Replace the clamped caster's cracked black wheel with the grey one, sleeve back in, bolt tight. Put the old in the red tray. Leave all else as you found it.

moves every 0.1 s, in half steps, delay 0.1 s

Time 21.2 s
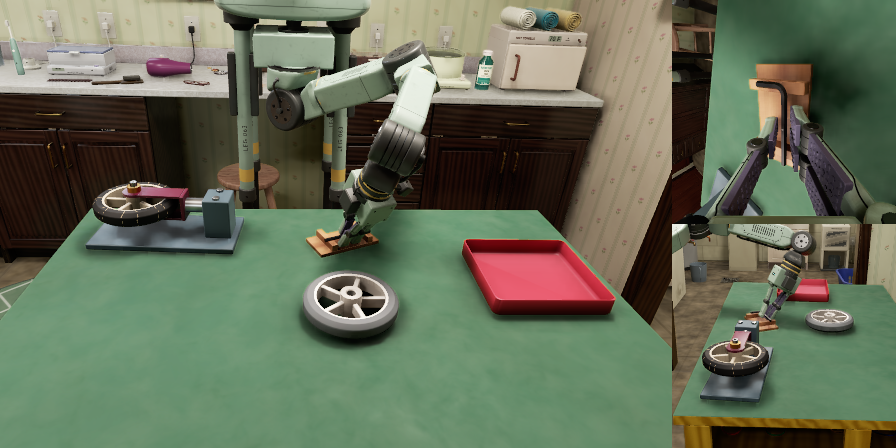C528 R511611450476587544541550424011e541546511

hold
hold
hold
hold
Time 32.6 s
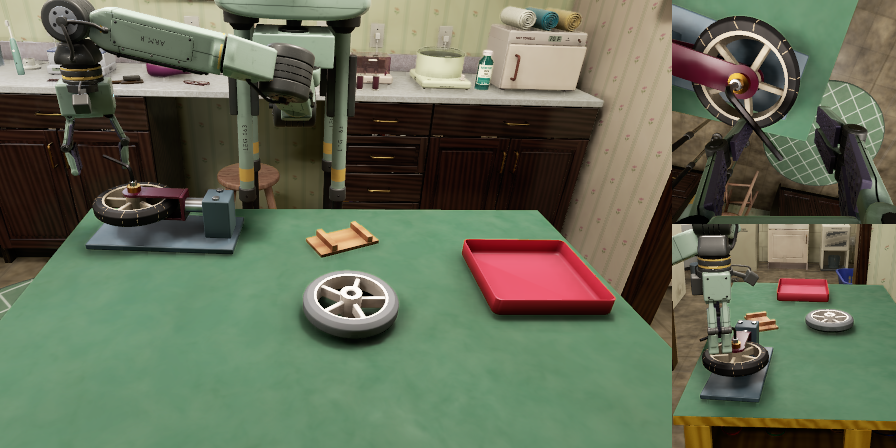C528 R392584458501600500405500469070e476545480

R538500405499504502500
R579500436497506501500
R600500481499506502500
R593498533499506502500
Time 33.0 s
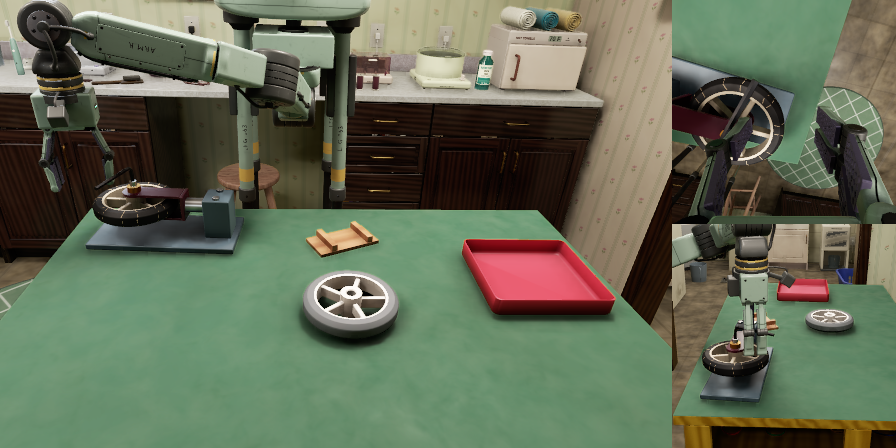C528 R397584441501600500404501472070e475547479

R570498575500506500500
R522500597e553492513
R471500599501504498500e503494503
R430500574501506498500
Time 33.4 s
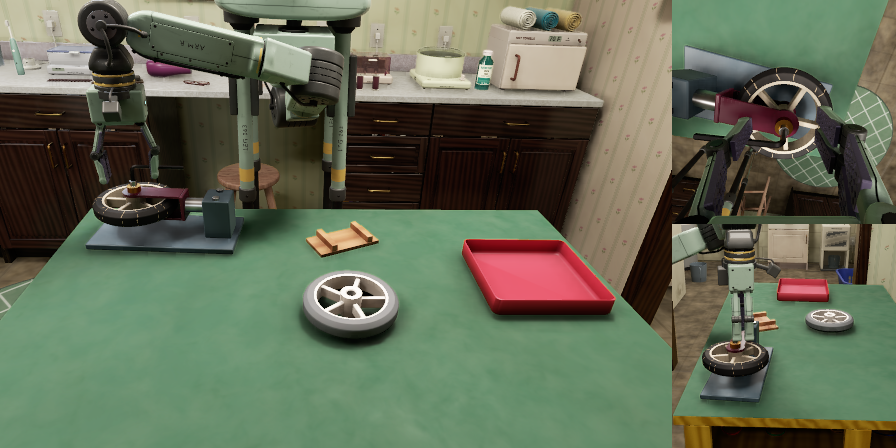C528 R411584453499600499403499476070e494545482

R402500533501506498500
R403500483502506501500
R423500437502506501500
R467500411500506500500
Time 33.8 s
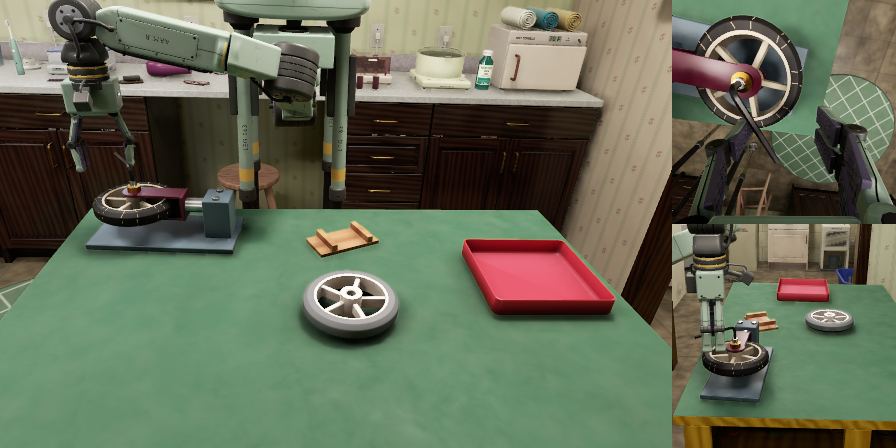C528 R393584461500600499402500480070e479544480

R515500402
R561500422499504502500
R596498457499506502500
R598498511499506502500
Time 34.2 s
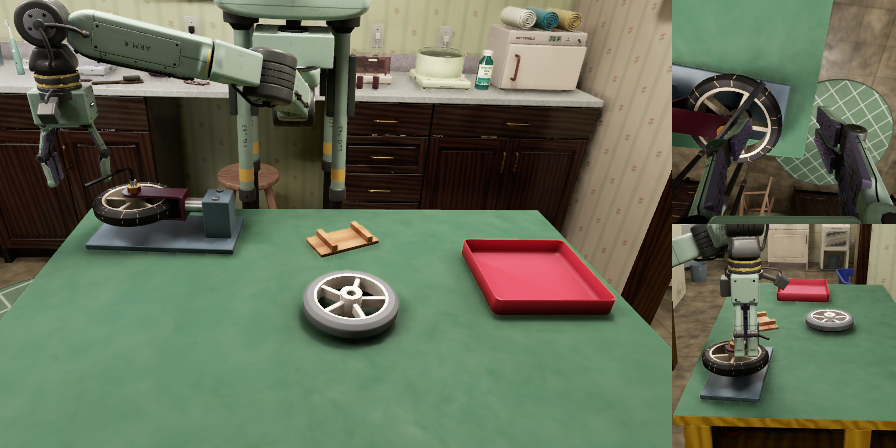C528 R397584442500600500401500484070e478547479

R583500559498506499500
R545500590498506499500e575496514
R495500601500506500500
R447500584503504499500
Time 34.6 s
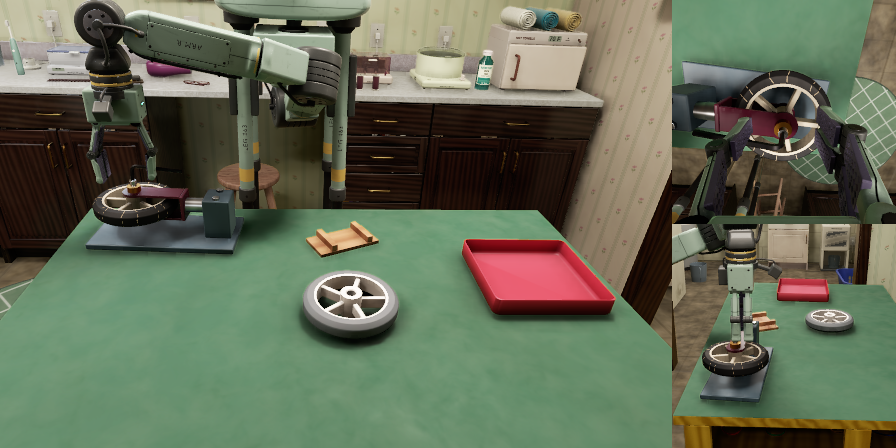C528 R410583452500600499401499488070e493546481

R412498555503504499500
R401498506503506499500
R410500456
R445500421500506500500
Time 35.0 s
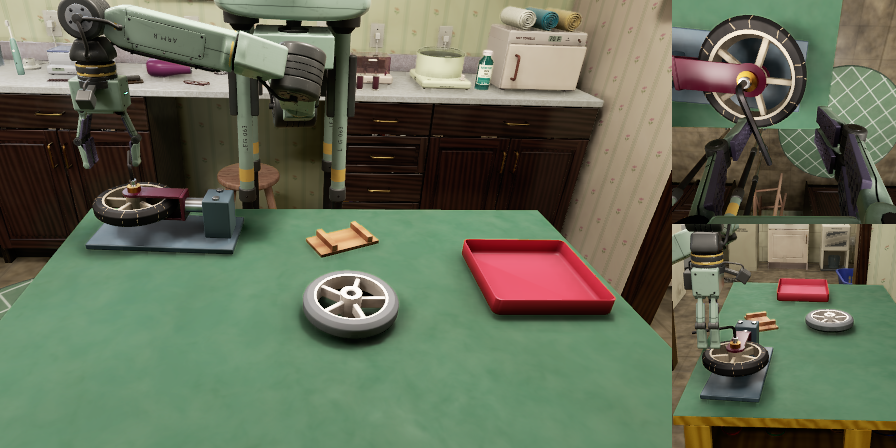C528 R396583463500600500400500492070e481544481

R493500403499506502500
R542500411499506502500
R582502438
R599500485497506501500
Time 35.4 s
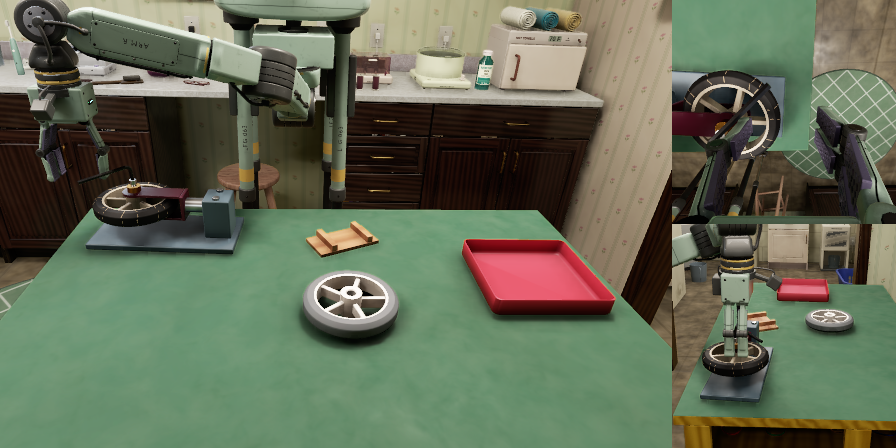C528 R392583446500600501400500496070e472546480

R595498538497506501500
R569498570498506499500e591498512
R531500582501504498500e554498511
R497500575503504499500
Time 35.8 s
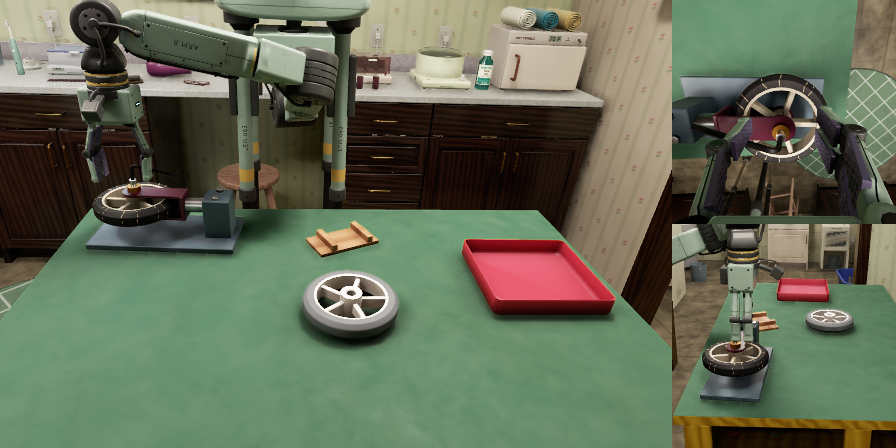C528 R411583452500600499400500500070e494546482

R475500561
R466500546
R466500531500502500500
R472500518
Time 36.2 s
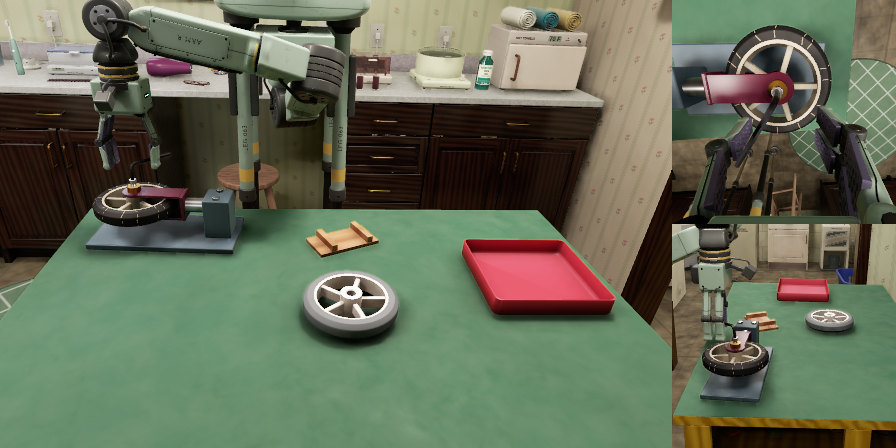C528 R407583463500600499400500501070e493544482

R477500512502502501500
R485500504
R493500501
hold
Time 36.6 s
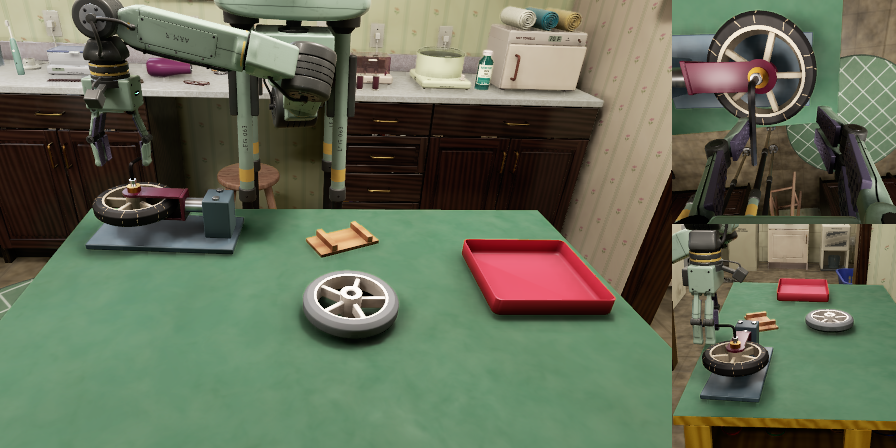C528 R402583466500600500400500503070e489544481

R500500500
hold
hold
R512500499500502515500
R523498497498502534460
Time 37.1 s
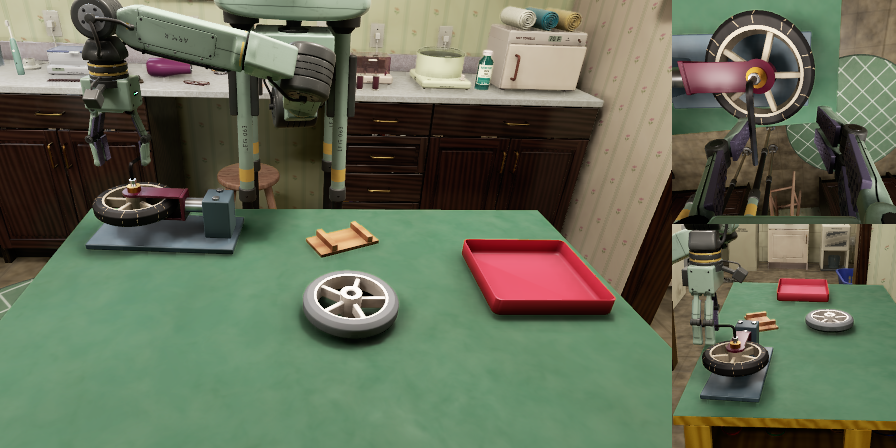C528 R402583466496600500400496503070e491545481

R537496497498502549460
R538496497498504558460
R529498498498504563460e622612521
R521500498498504565460e605634525
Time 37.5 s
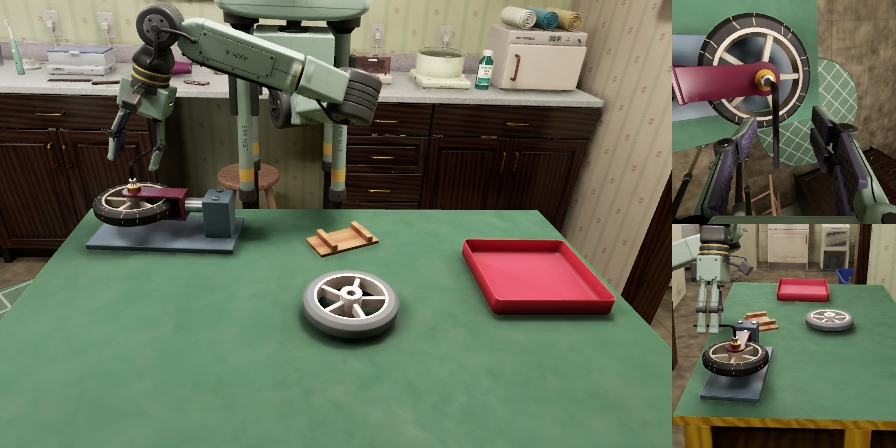C528 R409582466463593498407463505055e511555483

R512500499498504563467
R507500499498504558500
R504500500499502537500
R502500501501500513500
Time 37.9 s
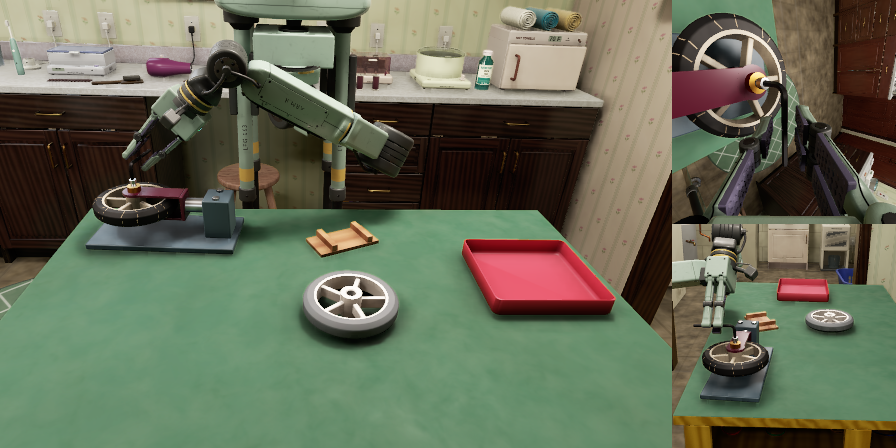C528 R412582465427568499432427508020e530583490

hold
hold
hold
hold
Re506482505
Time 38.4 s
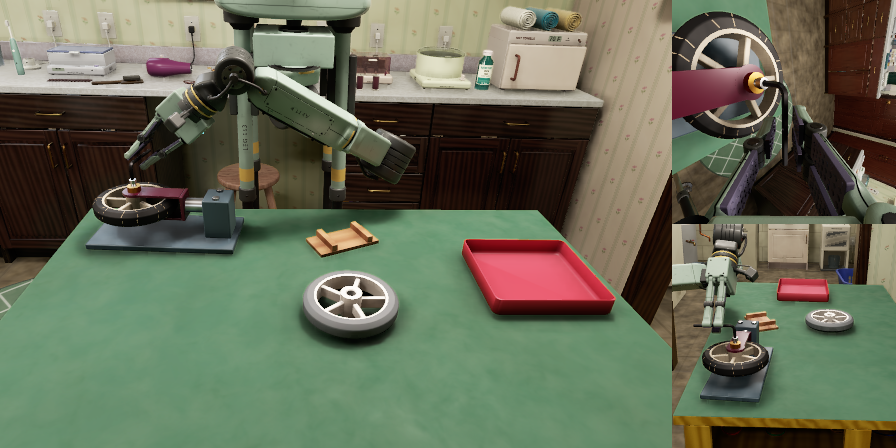C528 R412582465426567499433426508018e531587491

Re518456513
R500502500e527432523
Re524430524
Re523424528
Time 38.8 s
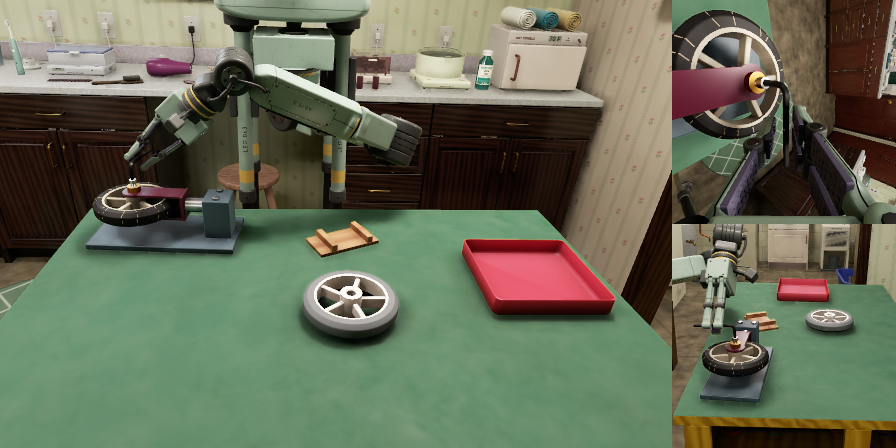C528 R412583465426567499433426508018e535579494

Re518426528
Re513428530
Re507444523
hold
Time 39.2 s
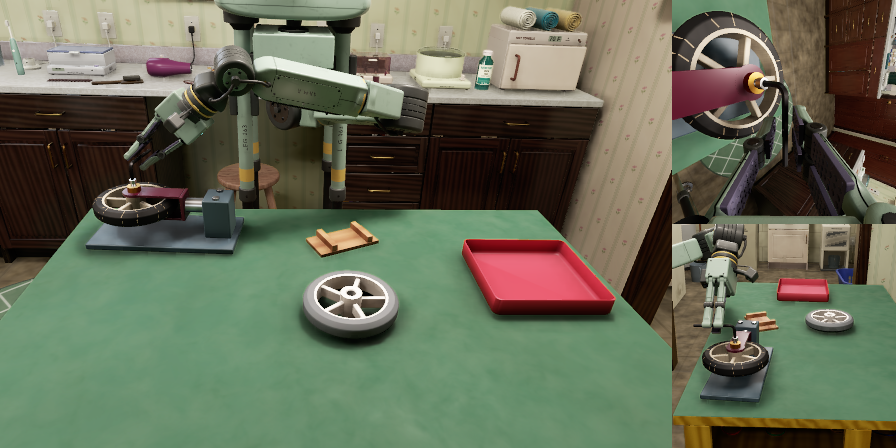C528 R411582465426567499433426508018e538561500

hold
hold
R502502501500502520500
R504502502499504537482
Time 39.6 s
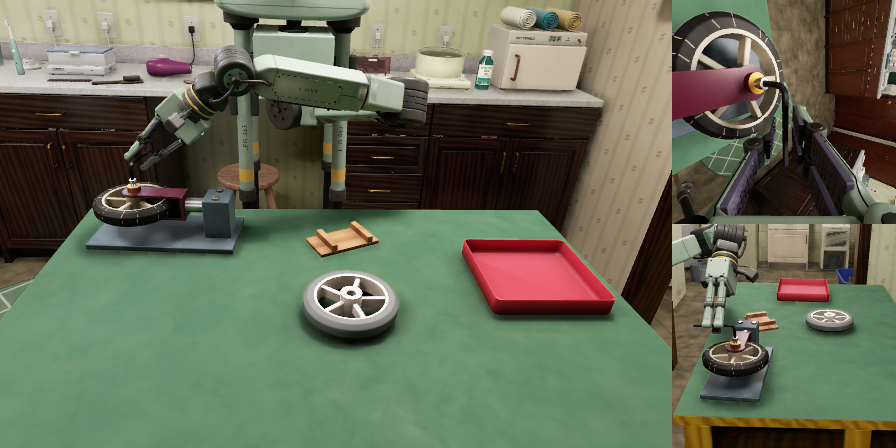C528 R411582465425566499434425508018e539560501

R504502500500502530500
hold
hold
R500500500
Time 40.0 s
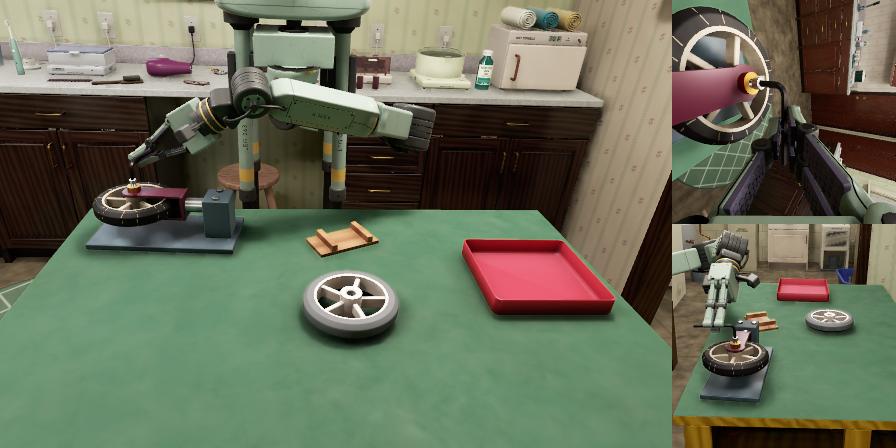C528 R412583466415552500448415509006e544574503

hold
hold
hold
R495498498507484503500
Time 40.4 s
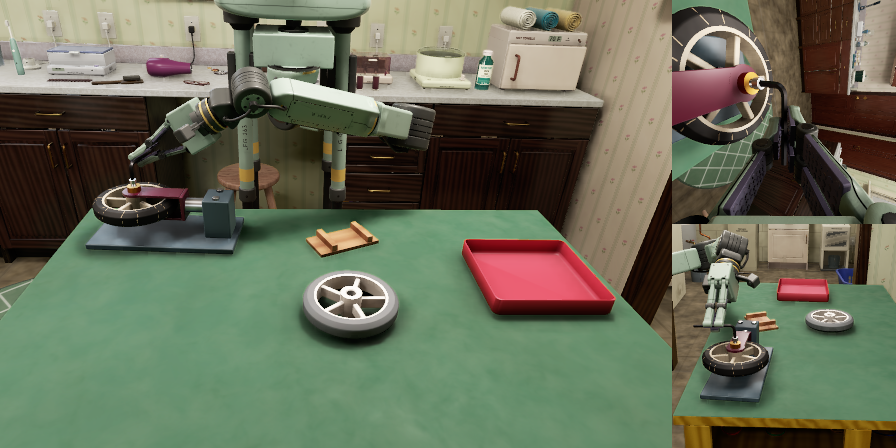C528 R412583466415552500448415509005e543574503

R488496497515466507500
R485496495511454505500
R485498495505452502500e494356552
R486500496502456501500e477354551
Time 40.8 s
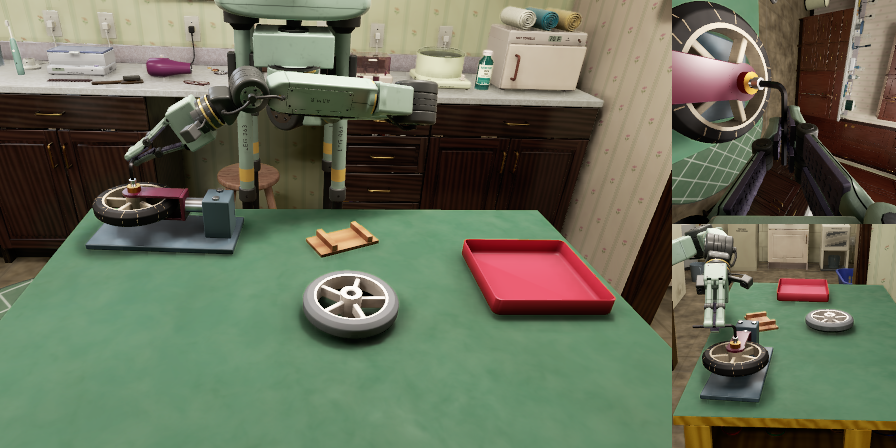C528 R409582465415550482451414491005e545563507

R488500497500462500500e464366547
R490502498500468500500e457390538
R488504497503466499500e463438510
R486502496503462499500e474504464
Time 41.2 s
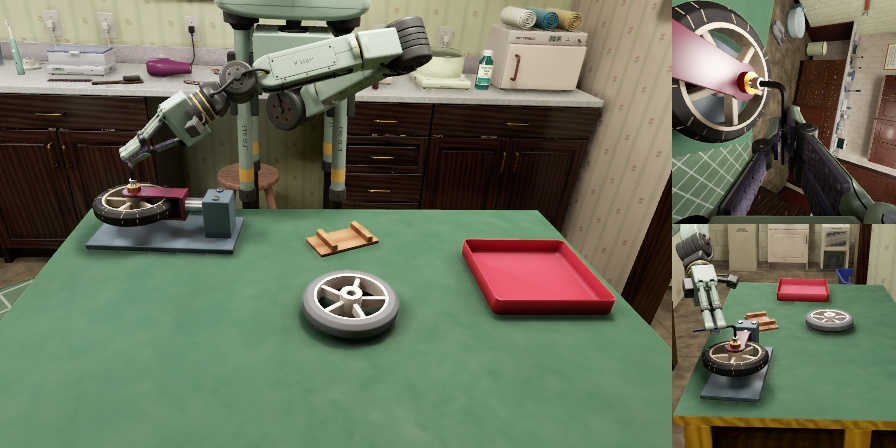C528 R407582465423550461455413478005e539535517

R485500493502458501500e478538436
R488496492501462503500e475542434
R492490494499472502500e474532449
R496480498499486502500e487518475
